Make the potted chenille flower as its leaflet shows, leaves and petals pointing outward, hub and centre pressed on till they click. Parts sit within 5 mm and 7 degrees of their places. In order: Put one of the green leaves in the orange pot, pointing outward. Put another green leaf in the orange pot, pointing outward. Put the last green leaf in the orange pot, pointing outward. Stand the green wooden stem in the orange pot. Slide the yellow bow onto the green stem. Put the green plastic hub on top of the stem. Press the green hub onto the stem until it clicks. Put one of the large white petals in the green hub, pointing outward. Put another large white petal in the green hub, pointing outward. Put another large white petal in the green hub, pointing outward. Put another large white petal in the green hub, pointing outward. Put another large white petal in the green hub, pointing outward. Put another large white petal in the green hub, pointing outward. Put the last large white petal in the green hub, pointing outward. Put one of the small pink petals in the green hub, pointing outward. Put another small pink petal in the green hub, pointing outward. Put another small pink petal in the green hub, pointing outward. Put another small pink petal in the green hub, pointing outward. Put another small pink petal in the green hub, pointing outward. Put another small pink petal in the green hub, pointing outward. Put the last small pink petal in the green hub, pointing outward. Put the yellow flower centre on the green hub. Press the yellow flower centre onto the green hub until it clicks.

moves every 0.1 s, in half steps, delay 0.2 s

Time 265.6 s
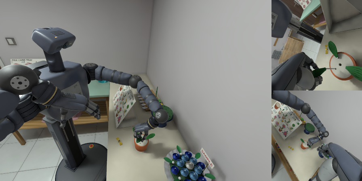C532 R453584331500600500585500553096t515488623i521606624m504606625r487607622l472604602e390580268 L515663368493595470592495461006t515469624i516439626m507457571r490460562l478460556e506599436

L498510500
L500510500
L500510500t501498500
hold
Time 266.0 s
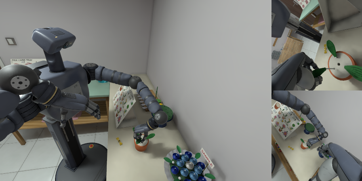C532 R453584332500600500585500553096t515488623i521606624m504606625r487607622l472604602e390580268 L515665368493595470592494460006t515469624i516439626m507457571r490460562l478460556e506600436

hold
hold
L500508500
L500520502
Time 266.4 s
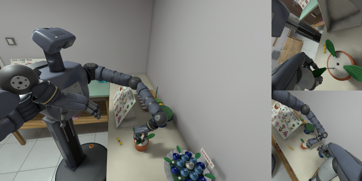C532 R453584332500600500585500553096t515488623i521606624m504606625r487607622l472604602e390580268 L515667368493595470592494460007t516469624i516439626m507457571r490460562l478460556e506601436

L500526502
L500526500t500497499i500502499e497508492
L500524500t499498500i500502499
L500518500
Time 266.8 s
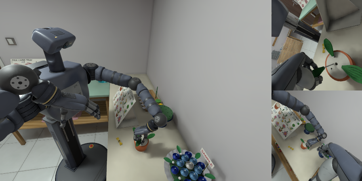C532 R453584332500600500585500553096t515488623i521606624m504606625r487607622l472604602e390580268 L515669368493595470592494460005t516469624i516440625m507457571r490460562l478460556e505603435

hold
hold
hold
L500494500t500497500i500501501m499500504r500500504l501501503
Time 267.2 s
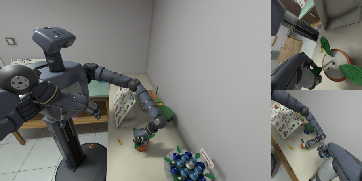C532 R453584332500600500585500553096t515488623i521606624m504606625r487607622l472604602e390580268 L515674368493595470592494460002t515466624i516442624m507457571r490460562l478460556e505605434

L500488500
L500486500t500497501i500502501r500500503
L500484500t500497500i501504500l500500501
Lt500496500i501505500
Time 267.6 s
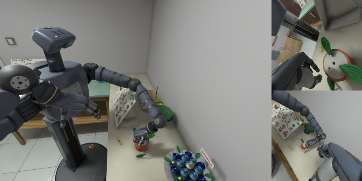C532 R453584332500600500585500553096t515488623i521606624m504606625r487607622l472604602e390580268 L515673368493595470592494460000t515465624i516442625m506457573r490460564l479461558e505604434

Lt500495500i501505500
Li500504500
L500496500t500499499
L500482500t500496499i500506499m501500498r500500498l500499499
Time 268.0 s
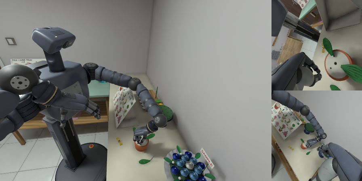C532 R453584332500600500585500553096t515488623i521606624m504606625r487607622l472604602e390580268 L515671368493595470592494460000t515460624i517446626m506457574r490460566l479461560e505603435

L500470500l500499498
L500464500500498500500t500496499m500500497r500500497
L500456502502492500500l501500498
L500440504504480500500i500503499
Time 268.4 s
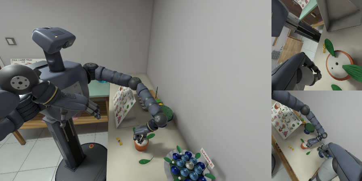C532 R453584332500600500585500553096t515488623i521606624m504606625r487607622l472604602e390580268 L515668368493595470592494460000t515460625i517448626m506457573r490460565l479461559e506602435

L501426508506470499500e510456535
L503412514508462499500e509448545
Re500502500 L506406523508458499500t500496499i500502499e508448554
L511408533508456501500e504448558
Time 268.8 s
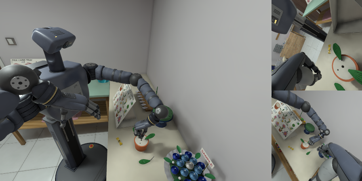C532 R453584331500600500585500553096t515488623i521606624m504606625r487607622l472604602e389579268 L516655368497596472596495473000t515461625i517449625m506457571r490460563l479461557e507595441

L514412541508456503500t500497499i500501500
L517420549508456503500i500499500m500500501r500500501l500500501
L522426558508456503500m500500502r500500502l500500502
L525432566508456503500t500495499i500501500e489464569
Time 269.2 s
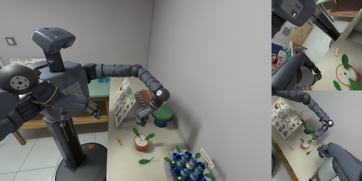C532 R453584332500600500585500553096t515488623i521606624m504606625r487607622l472604602e389580268 L518635375505598479600496505000t515461625i517450625m506457571r490460563l479461557e508584453

L527438572507458505500t500496499i500499500e485468570
L528446576507460505500i501500500e481476570
L531452581507462505500t500495499i501503499m500500499r500500499l500500499e479484569
L533458583507464505500m500500498e477486565
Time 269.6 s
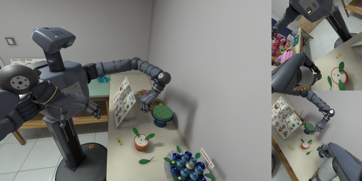C532 R453584332500600500585500553096t515488623i521606624m504606625r487607622l472604602e389579268 L524620389509599486593497537000t515460625i517448626m506457573r490460565l479461559e506576469

L535462585507464505500r500499498l500500498e476488559
L535468589505466506500m500500498e476494557
L536472591505468506500e475498553
L536476591505468506500e475496547
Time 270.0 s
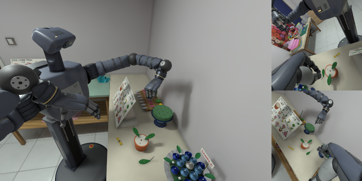C532 R453584332500600500585500553096t515488623i521606624m504606625r487607622l472604602e389580268 L531610408507599493579498562000t515459625i517447626m506457571r490460564l478461558e501573483

L536480591505470506500e474498543
L536482593502470504500e480502538
L536486591502472504500e481502532
L535488589503474506500e484502524
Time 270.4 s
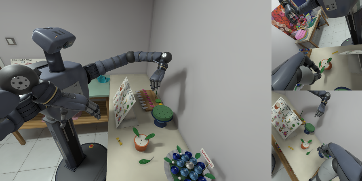C532 R453584332500600500585500553096t515488623i521606624m504606625r487607622l472604602e389580268 L538605428504600497561499579000t515459625i517447626m506457570r490459563l478461557e495573494

L532490581502476504500e490500517
L525494566502482504500
L517496547502488502500
L508498523
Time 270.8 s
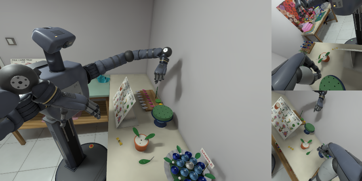C532 R453584332500600500585500553096t515488623i521606624m504606625r487607622l472604602e389579268 L546602448501600499544501590000t515459625i517447626m506457570r490459563l478461557e491573500

L503500506
Lt500497499
hold
hold
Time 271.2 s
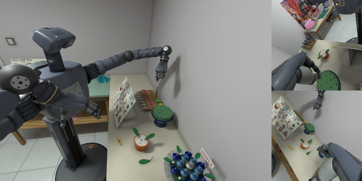C532 R453584332500600500585500553096t515488623i521606624m504606625r487607622l472604602e389580268 L548602454500600500539500592000t515459625i517447626m506457570r490459563l478461557e491574501

R498500502502500502500
R495502509506502503500
R493502513511504507500
R488502519515504511500
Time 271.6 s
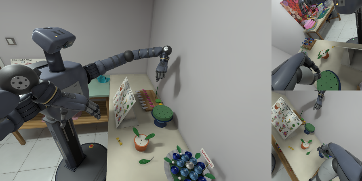C532 R453584332500600500585500553096t515488623i521606624m504606625r487607622l472604602e389580268 L548602454500600500539500592000t515459625i517447626m506457570r490459563l478461557e491573501

R485502528522504516500e492498499
R481500532528508519500
R478498536533510523500
R472494543537512528500e490504499
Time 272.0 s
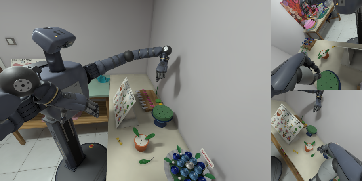C532 R451585336494599510586500551096t515488623i521606624m504606625r487607622l472604602e389580267 L548602454500600500539500592000t515459625i517447626m506457570r490459563l478461557e491573501

R470488545542514534500e486502499
R471482547546516541500e486502499
R471474547549518547500e486502499
R472464545552520553500e486504499 Lt500497498i500503499
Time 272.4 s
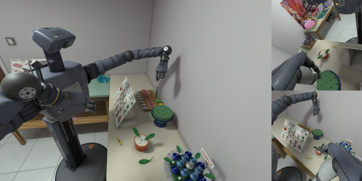C532 R445583345477591536589505545096t515488623i521606624m504606625r487607622l472604602e386580267 L548602454500600500539500592000t515459625i517447626m506457570r490459563l478461557e491574501

R476454541557522561500e482506500
R482446536559524568500e480506500
R491438529560524574500e480504500 Li501503499
R502432518561524582500e480506500
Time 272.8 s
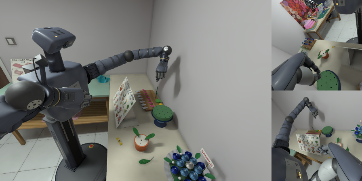C532 R437574358455550574589527536096t515488623i521606624m504606625r487607622l472604602e383581267 L548602454500600500539500592000t514459624i517447626m506457570r490459563l478461557e491574501

R515428505561522588500e480506500
R527428491564522596500e478504502
R542432478567520602500e476508500
R554442462569516605500e476510500
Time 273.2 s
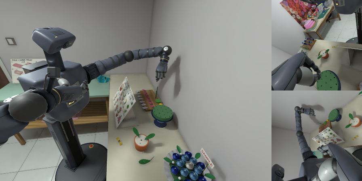C532 R437559363457492590573556540096t515488623i521606624m504606625r487607622l472604602e378582267 L548602454500600500539500592000t514459624i517447626m506457570r490459563l478461557e491574501

R567454449571514607500e478508502
R578466438573512607500e476502502
R587484431575510605500e482500502
R591502424577510603500
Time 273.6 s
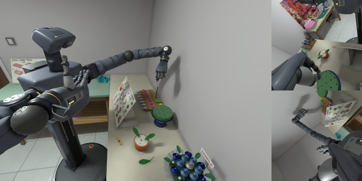C532 R451541354510426567522567571096t515488623i521606624m504606625r487607622l472604602e373584267 L548602454500600500539500592000t514459624i517447626m506457570r490459563l478461557e491573501

R590518420577512599500
R588534421574514595500e494500501
R581550425570516591500e500492502
R572562434565518588500e504492500
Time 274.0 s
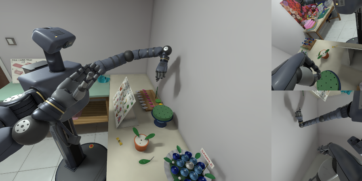C532 R474541336572434520492521597096t515488623i521606624m504606625r487607622l472604602e371585267 L548602454500600500539500592000t514459624i517447626m506457570r490459563l478461557e491573501

R557570448557518585500e508492499
R541574466547516582500e514488499
R522572480538514577500
R505568489530510573500
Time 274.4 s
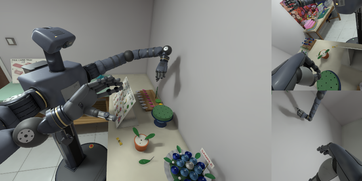C532 R491557321599493489509470595096t515488623i521606624m504606625r487607622l472604602e372583267 L548602454500600500539500592000t514459624i517447626m506457570r490459563l478461557e491573501

R490564503523506570500
R477558512519502564500
R466550520516500561500
R456540521512496559500e516478502
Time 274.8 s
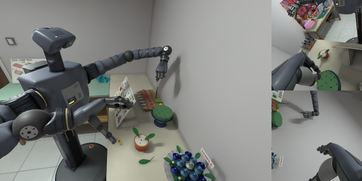C532 R492574318586550486536461585096t515488623i521606624m504606625r487607622l472604602e376580267 L548602454500600500539500592000t514459624i517447626m506457570r490459563l478461557e491574501

R450532523508492555500e517472504
R446522526505492550500e519478504
R442516526503490546500e516484502
R442510522502488542500e512484503
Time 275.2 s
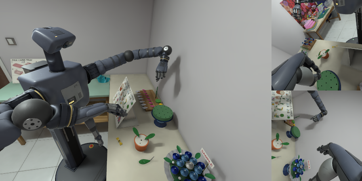C532 R482585323556583495549472583096t515488623i521606624m504606625r487607622l472604602e379575268 L548602454500600500539500592000t514459624i517447626m506457570r490459563l478461557e491573501

R444504518500488538500
R445500516500488534500
R451498513499488530500
R457496510499488526500
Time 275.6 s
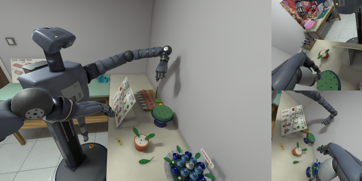C532 R468588328527596499549487586096t515488623i521606624m504606625r487607622l472604602e382572269 L548602454500600500539500592000t514459624i517447626m506457570r490459563l478461557e491573501

R463494508500490522500
R468494505500492518500
R474494505499492514500e502486504
R482496504499494510500e500490502
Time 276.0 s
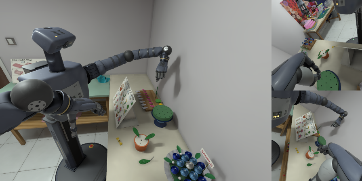C532 R458587331508600500543496590096t515488623i521606624m504606625r487607622l472604602e385570269 L548602454500600500539500592000t514459624i517447626m506457570r490459563l478461557e491573501

R490498501
R496500500
hold
hold
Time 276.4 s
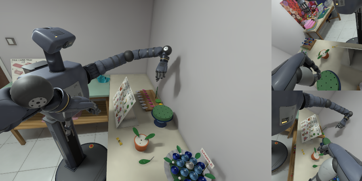C532 R453587331500600500539500592096t515488623i521606624m504606625r487607622l472604602e385569269 L548602454500600500539500592000t514459624i517447626m506457570r490459563l478461557e491574501

hold
Ri499500500m500495500r500499500
Ri497500500m500471496r500482501l500495503
Ri495500500m501446477r501452490l503467506
Ri495500500m502447460r502437461l507440489
Rm502468455r502456449l507442460
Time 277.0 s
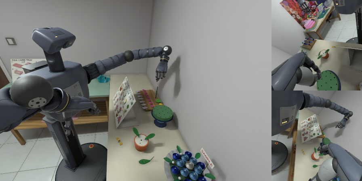C532 R453587331500600500539500592096t515488623i521606624m504603625r487606622l472604602e385569269 L548602454500600500539500592000t514459624i517447626m506457570r490459563l478461557e491573501

Rr501482461l502470454
Rr501498480l500494469
Rl501502489
Rm500500499r500500495l501501496
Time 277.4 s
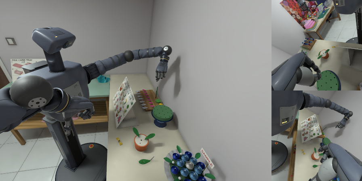C532 R453587331500600500539500592072t515488623i515605624m506544578r489540574l478537571e385569269 L548602454500600500539500592000t514459624i517447626m506457570r490459563l478461557e491574501

R511498505500498500500t500508502i500486502
R531498513498496498500t500512502i500483502l500500499
R559500522497492494500t500511501i500485501
R581502530495490490500t500511500i500489500
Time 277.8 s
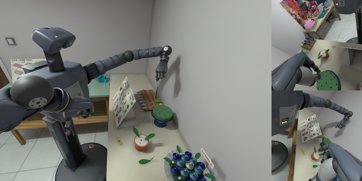C532 R454586332500600500539500592069t515489623i515602625m506543575r490540566l479539560e386568270 L548602454500600500539500592000t514459624i517447626m506457570r490459563l478461557e491574501

R592508533495488490500t500509500i500489500e581476524
R594514535495486488500t500510500i500489500
R594522535495484486500t500510500i500489500
R592532533495484486500t500509500i500488500
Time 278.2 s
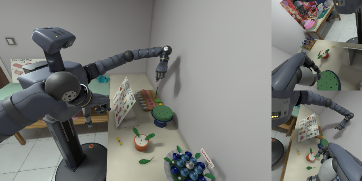C532 R470587337505600497532501595044t515504625i515583626m506544575r490540566l478539559e401564273 L548602454500600500539500592000t514459624i517447626m506457570r490459563l478461557e491574501

R587544529497486486500t500509500i500488500e569508529
R583554528497486486500t500509500i500494500
R577562526496484484500t500510500i500496500 Li500504499
R569570523496484484500t500511500
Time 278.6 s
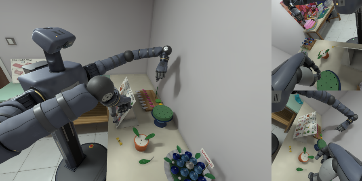C532 R491594345515599495521502598026t515515625i515569626m506543574r490540566l478539559e418564280 L548602454500600500539500592000t514459624i517447626m506457570r490459563l478461557e491574501

R560578520496484484500t501511497i502487496m500500499r500500499l501500499e542536518
R554586517499486486500t500503499i500499499m500500499r501500500l501500500e538540516
R546592513499486486500t499501500i499502500m500501500e531548513
R539596512499486486500t499499501m500500501r500500501l500500501
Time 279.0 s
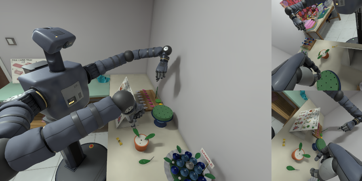C532 R505607349524597494511503599013t515526625i515565626m506543574r490540566l478539559e430571285 L548602454500600500539500592000t514459624i517448626m506457570r490459563l478461557e491573501

R533598511499488488500
R527600507499488488500
R521602506499488488500e511556505
R516602502499488488500e511554509
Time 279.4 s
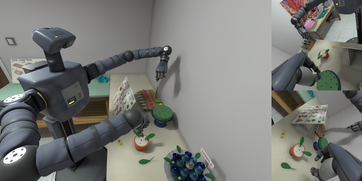C532 R516630353535594497499504600010t515529624i515564625m506544575r490540566l479539560e437583288 L548602454500600500539500592000t514459624i517448626m506457570r490459563l478461557e491574501

R512602501501490490500e505560510 Li501503499e498498500
R510604501501490492500e505564512
R520600502499492492500
R532598501 Li500503499
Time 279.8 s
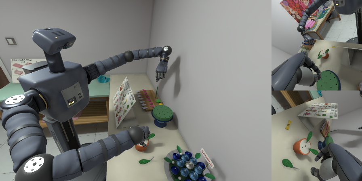C532 R520653354542591500491505599010t515529624i515564625m506544575r490540567l479539560e439596290 L548602454500600500539500592000t514459624i517448626m506457570r490459563l478461557e491574501

R540584502
R536570502
R524546502
R510520499
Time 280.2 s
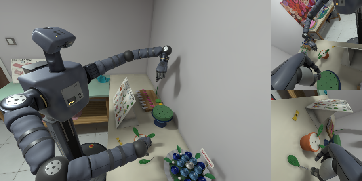C532 R526671354545589501487505599010t515529624i515564625m506544575r490540567l479539560e443610297 L548602454500600500539500592000t514459624i517448626m506457570r490459563l478461557e491573501

hold
hold
hold
hold
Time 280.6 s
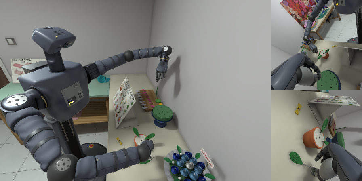C532 R530680354545589501487505599010t515529624i515564625m506544575r490540567l479539560e445614301 L548602454500600500539500592000t514459624i517448626m506457570r490459563l478461557e491573501

R510522501506504501500e503514514
R520542500512506501500e507532529
R520546500
R518536500
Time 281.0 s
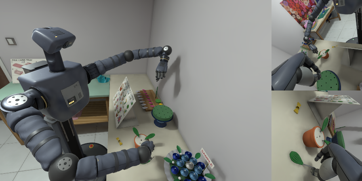C532 R532683354545589503489502599010t515529624i515564625m506544575r490540567l479539560e445615302 L548602454500600500539500592000t514459624i517448626m506457570r490459563l478461557e491573501

R512526501
R508516501
R508512499
R506512501502500500500
